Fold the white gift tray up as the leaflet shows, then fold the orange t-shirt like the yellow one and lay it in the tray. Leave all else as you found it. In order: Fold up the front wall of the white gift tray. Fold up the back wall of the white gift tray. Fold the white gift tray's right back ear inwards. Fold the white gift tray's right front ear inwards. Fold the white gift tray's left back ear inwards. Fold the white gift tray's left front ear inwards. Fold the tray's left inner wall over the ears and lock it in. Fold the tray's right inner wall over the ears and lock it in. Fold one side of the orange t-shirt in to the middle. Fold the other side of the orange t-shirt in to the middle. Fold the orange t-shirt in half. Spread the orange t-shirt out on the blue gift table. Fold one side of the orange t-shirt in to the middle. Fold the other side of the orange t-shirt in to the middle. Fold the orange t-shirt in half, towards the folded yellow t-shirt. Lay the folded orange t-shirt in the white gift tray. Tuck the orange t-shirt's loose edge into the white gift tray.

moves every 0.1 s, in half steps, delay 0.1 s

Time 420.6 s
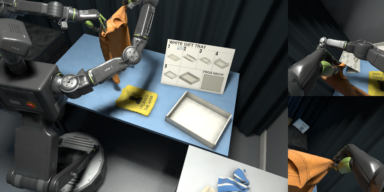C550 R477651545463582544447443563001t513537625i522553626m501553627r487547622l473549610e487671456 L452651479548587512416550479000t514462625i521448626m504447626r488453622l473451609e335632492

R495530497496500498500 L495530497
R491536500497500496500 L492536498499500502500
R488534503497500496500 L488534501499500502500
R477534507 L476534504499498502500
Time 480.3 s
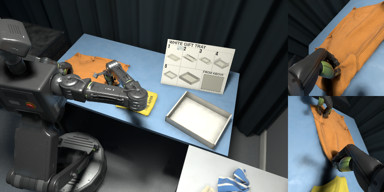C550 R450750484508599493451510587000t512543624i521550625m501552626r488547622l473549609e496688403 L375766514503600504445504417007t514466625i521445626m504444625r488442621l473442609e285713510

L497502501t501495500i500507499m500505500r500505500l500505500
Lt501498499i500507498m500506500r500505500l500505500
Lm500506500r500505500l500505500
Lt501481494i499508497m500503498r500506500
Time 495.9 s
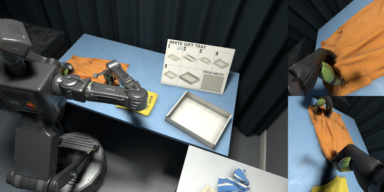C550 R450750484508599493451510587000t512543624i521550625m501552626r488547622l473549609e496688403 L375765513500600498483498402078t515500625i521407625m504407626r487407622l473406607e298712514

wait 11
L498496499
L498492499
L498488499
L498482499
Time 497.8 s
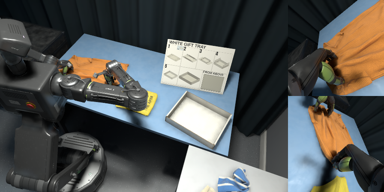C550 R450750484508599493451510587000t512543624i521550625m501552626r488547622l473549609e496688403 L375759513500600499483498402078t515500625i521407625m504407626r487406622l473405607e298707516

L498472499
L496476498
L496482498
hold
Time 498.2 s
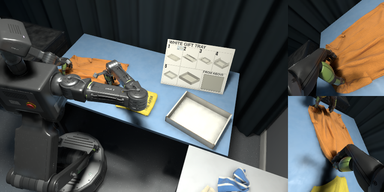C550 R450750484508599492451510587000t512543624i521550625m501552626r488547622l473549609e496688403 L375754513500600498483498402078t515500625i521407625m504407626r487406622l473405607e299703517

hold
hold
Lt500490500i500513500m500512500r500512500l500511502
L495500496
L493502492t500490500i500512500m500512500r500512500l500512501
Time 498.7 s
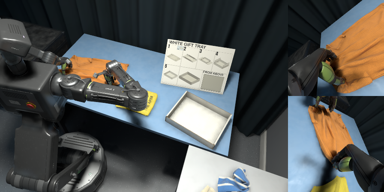C550 R450750484508599493451510587000t512543624i521550625m501552626r488547622l473549609e496688403 L375753513500600498483498402073t515498625i521410625m504409626r487409622l473408608e299702517

L491504491498502499500t500491500i500512500m500512500r500512500l500512500
L491506491t500491500i500512500m500512500r500512500l500512500
L490508489t500491500i500510500m500511500r500511500l500506500
L492508489t500490500r500506500l500505500
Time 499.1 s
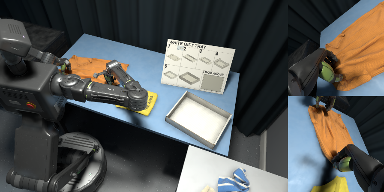C550 R450750484508599493451510587000t512543624i521550625m501552626r488547622l473549609e496688403 L373754511500600498482498402043t515485625i521428625m504427626r487426622l473426609e297703517

L491506491499500502500t500498499m500502499
L491506491t501486497i500508498m500505498
L493508492498500499500t500496499i500502500m500502500
L493508492t501486497i500506498m500504499
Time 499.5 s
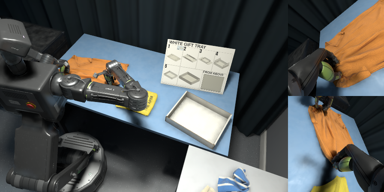C550 R450750484508599493451510587000t512543624i521550625m501552626r488547622l473549609e496688403 L372756509499600497482497402027t515476624i521435625m504433625r487432622l473430609e297704516

L493506492t499502501i500496501m500498501
L494506495
L494508495
L494510493t500502501
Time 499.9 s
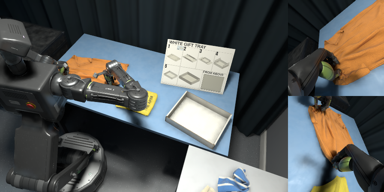C550 R450750484508599493451510587000t512543624i521550625m501552626r488547622l473549609e496688403 L371758508500600497482497402021t515471624i521435625m504434625r487432622l473430609e296705516

L494508493
L495508496
L496510498
L498510499
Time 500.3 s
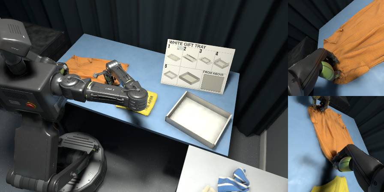C550 R450750484508599493451510587000t512543624i521550625m501552626r488547622l473549609e496688403 L370760507500600497482497402025t515473625i521433625m504433625r487432622l473430609e295707515

L498508499
L499508497
L497508496
L496506498
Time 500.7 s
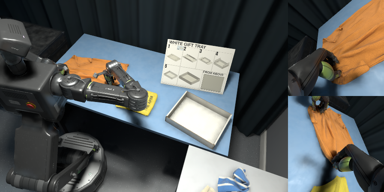C550 R450750484508599493451510587000t512543624i521550625m501552626r488547622l473549609e496688403 L370763507500600497482497402024t515473625i521433625m504433625r487432622l473430609e295708515

L498504499
hold
hold
hold
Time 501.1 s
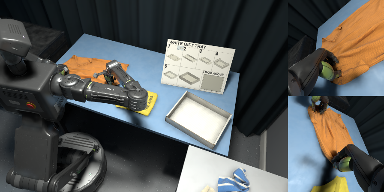C550 R450750484508599493451510587000t512543624i521550625m501552626r488547622l473549609e496688403 L370764507500600496482496402024t515473625i521433625m504433625r487432622l473430609e295709515

L496502498
L497504496
L497506496
L497504496
hold
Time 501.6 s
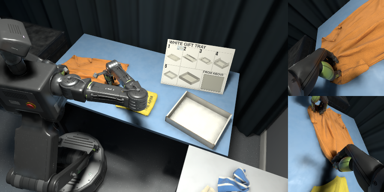C550 R450750484508599493451510587000t512543624i521550625m501552626r488547622l473549609e496688403 L370765506500600497482496402024t515473625i521433625m504433625r487432622l473430609e295709515

L498500499
hold
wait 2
L497498496t500494500i500505500m500505500r500506500l500505500
L496498494
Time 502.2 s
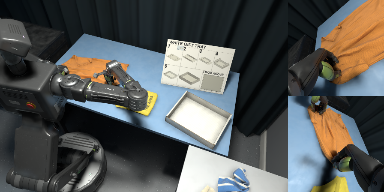C550 R450750484508599493451510587000t512543624i521550625m501552626r488547622l473549609e496688403 L370766506500600496482496402024t515473625i521433625m504433625r487432622l473430609e295709515

L497498492i500505500m500505500r500506500l500505500
L497498492t500495500i500505500m500505500r500506500l500505500e509490504
L497498492t500495500i500505500m500505500r500506500l500505500e510482507
L496498494t500495500i500505500m500506500r500506500l500505500e506484505
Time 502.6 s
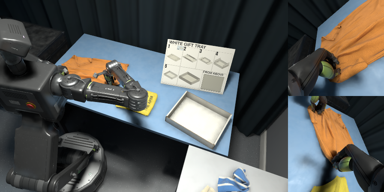C550 R450750484508599493451510587000t512543624i521550625m501552626r488547622l473549609e496688403 L369766505500600497482497402012t515466625i521439626m504440626r487440622l473437609e296709515

L498498495t500495500i500506500m500506500r500506500l500505500e505492503
L496500494t500495500i500506500m500506500r500506500l500505500
Lt500495500i500506500m500506500r500506499l500505500
Lt500494500i500507499m500506500r500506499l500505500
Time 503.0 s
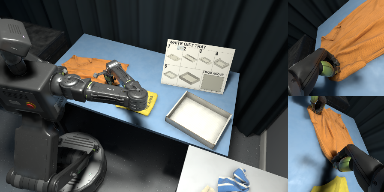C550 R450750484508599493451510587000t512543624i521550625m501552626r488547622l473549609e496688403 L369765504500600497482497402000t515461625i521446626m504447626r487448622l473443609e297707516

L499498497t500493499i500507498m500505499l500505500
Li500505499m501503499l500505500
Lt502481493i498511496m501506497
Lt504468485i497518492m501510494
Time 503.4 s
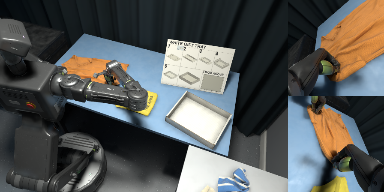C550 R450750484508599493451510587000t512543624i521550625m501552626r488547622l473549609e496688403 L369765503500600497482497402000t514461626i522448626m503450627r487453621l473449610e297707516

Lt505460478i497523489m501513493
Lm502512493
Lt506466481i496522489m502512493
hold
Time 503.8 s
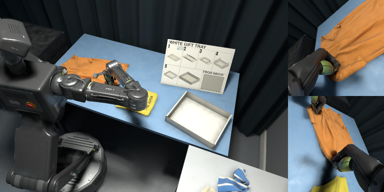C550 R450750484508599493451510587000t512543624i521550625m501552626r488547622l473549609e496688403 L369766503499600496482496402000t513454624i522450626m504451626r487453621l473451609e297707516

hold
L498496499
L498494499
L498490499
L498486499
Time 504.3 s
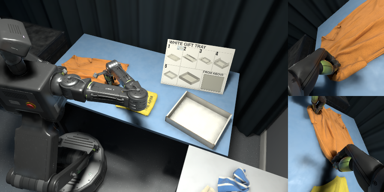C550 R450750484508599493451510587000t512543624i521550625m501552626r488547622l473549609e496688403 L369765503500600497482497402000t514454624i522449626m505451626r487453621l473451609e297707516

L498482499
L498478499
L498476499e505482504
L497476496e508474506
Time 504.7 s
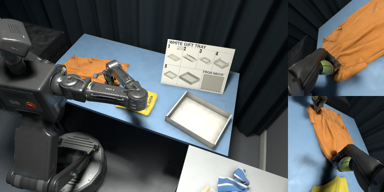C550 R450750484508599493451510587000t512543624i521550625m501552626r488547622l473549609e496688403 L369761503500600497482497402000t514454624i522449626m505451626r487453621l473451609e297705516

L498474495e507468508
L498474495e508468506
L497480496e505476504
L496486498e504490500
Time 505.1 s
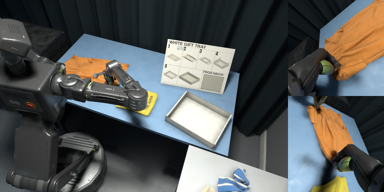C550 R450750484508599493451510587000t512543624i521550625m501552626r488547622l473549609e496688403 L369756502499600497482497402000t514454624i522449626m505451626r487453621l473451609e299698518

hold
L498496499
hold
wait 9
L498496495500496500500e510494502
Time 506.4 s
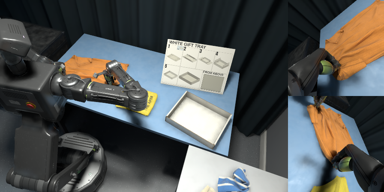C550 R450750484508599493451510587000t512543624i521550625m501552626r488547622l473549609e496688403 L369755502499600497482497402000t514454624i522449626m505451626r487453621l473451609e299697518

R497498496502498501500 L496492489500490500500e520484505
R496498494502494501500 L495486482500484500500e530474507
R495500491503492504500 L493482477498478499500e537470506
R495500491503492504500 L493480472498474499500e544468505
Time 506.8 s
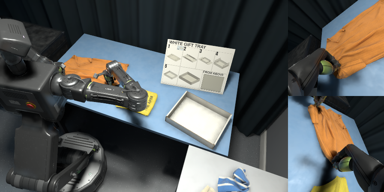C550 R449750483508599493449510586000t512543624i521550625m501552626r488547622l473549609e496688402 L369753500500600497489497401000t514454624i522449626m505451626r487453621l473451609e302694519

R496500489503494504500 L492480470498474499500e545470503
R496500489503494504500e498498490 L491480472497474501500e544470501
R495502491503492504500 L491482472497476501500e546468497
R495502491503492504500 L492484470498476499500e546466495
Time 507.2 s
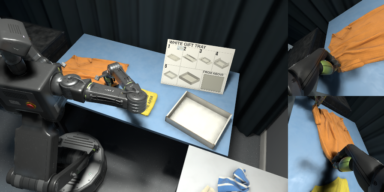C550 R449751481505600496444506583000t512543624i521550625m501552626r488547622l473549609e495688399 L367749494501600495509495400000t514454624i522449626m505451626r487453621l473451609e312687519

R495502491503492504500 L492484470498478499500e543466494
R495502491501492503500 L493484468497478501500e544466492
R495502491501494503500 L493486468497478501500e545466488
R495500491503494504500 L495486469498480499500e541464488
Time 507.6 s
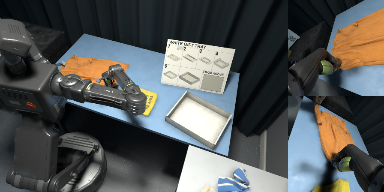C550 R448752480503600498439504579000t512543624i521550625m501552626r488547622l473549609e495688397 L366746488502600495526494404000t514454624i522449626m505451626r487453621l473451609e321680518

R495502491503492504500 L495486469498480499500e539464487
R495502491501494503500 L493488468498482499500e537480487
R496502494501494503500 L494490471498484499500e532492488
R495502496 L495492478497488501500e520502496
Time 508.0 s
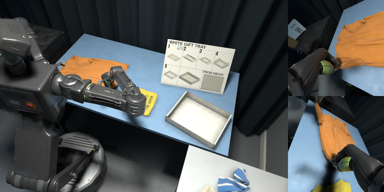C550 R448752478501600499435501576000t512543624i521550625m501552626r488547622l473549609e494687395 L365743481503600495540494409000t514453624i522449626m505451626r487453621l473451609e329673516

R497500496502498501500 L498494486499492502500
hold
hold
hold
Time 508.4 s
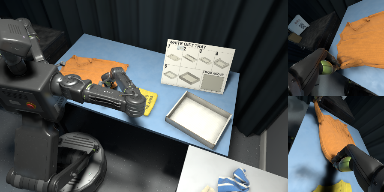C550 R447753477500600500434500575000t512543624i521550625m501552626r488547622l473549609e494687394 L365742477503600495546494412000t514453624i522449626m505450626r487453621l473451609e333673515

hold
hold
R495498502
hold
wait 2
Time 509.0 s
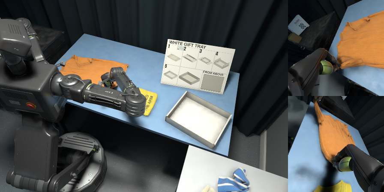C550 R447753477500600500434500575000t512543624i521550625m501552626r488547622l473549609e494687394 L365742477503600494546494412000t514453624i522449626m505450626r487453621l473451609e333673515

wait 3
R499496502 L498494504e496484500
R498496504498502499500 L499488511498502499500e489472495
R499492506496504498500 L501478521498506499500e476456495
R500490509497508496500 L502470528499508497500e466444493
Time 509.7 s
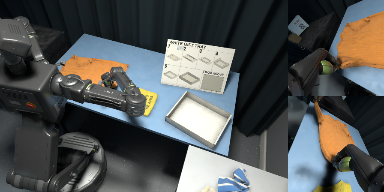C550 R447753478500600500434500575000t512543624i521550625m501552626r488547622l473549609e494687395 L365741478503600494546493411000t514453624i522449626m505450626r487453621l473451609e331670515

R503490512499510497500 L504470533501510498500e461442493
R503490512497510496500 L505472536500510500500e460460495
R503490512497510496500 L505474537498512499500
R502490514497510496500 L505476540498512499500
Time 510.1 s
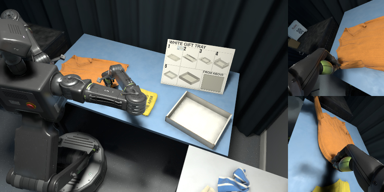C550 R448751480502600497439503579000t512543624i521550625m501552626r488547622l473549609e495688397 L366735485503600493539492408000t514453624i522449626m505450626r487453621l473451609e323659513

R502492514497510496500 L505482540500514500500
R504494515496512498500 L505486542500516500500
R504496515496514498500 L506488543500518500500
R503494517497514496500 L506488545498518499500
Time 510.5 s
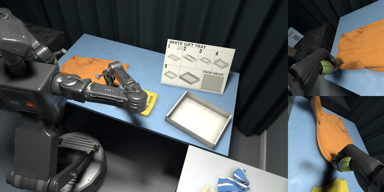C550 R449750483503600495446506584000t512543624i521550625m501552626r488547622l473549609e496688401 L368731494502600491529491405000t514453624i522449626m505451626r487453621l473451609e313658514

R505494518497512496500 L506490545498518499500
R505496518495512497500 L506492545501518498500
R503498517496514498500 L507498541501516498500
R504500515496512498500 L505504540500514500500
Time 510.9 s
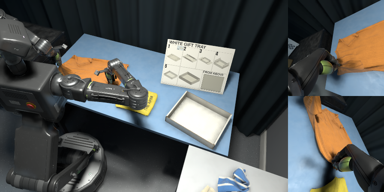C550 R450749487504600491455510589000t512543624i521550625m501552626r488547622l473549609e497688405 L370729504501599490515490402000t514451623i522450626m505450626r487453621l473451609e305660514

R505502513496510498500 L505510540500514500500
R504504515497510496500 L506514538501514498500
R502504514497510496500 L506520538503514499500t501506502i499499500m499500499r500496500l500497500e488528507
R502506514498510499500 L506526538502512501500l500496500e491532509
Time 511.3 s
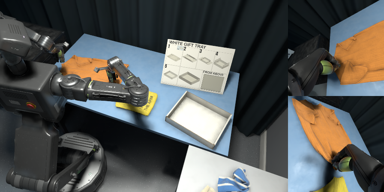C550 R452750491504599488463513592000t512543624i521550625m501552626r488547622l473549609e497688410 L372731513501599489504489401000t514451623i522451625m505450626r487453621l473451609e300663515

R505508513498510499500i497479490 L505528536500510500500t501504501
R503508512498510499500 L506526534501510498500t502493497i498508497m500503497
R503506512498510499500i497479490 L506526534501510498500t502492496i499508497
R504506511496510498500t507536481 L504526533500510500500t502494497i499507497m500503498
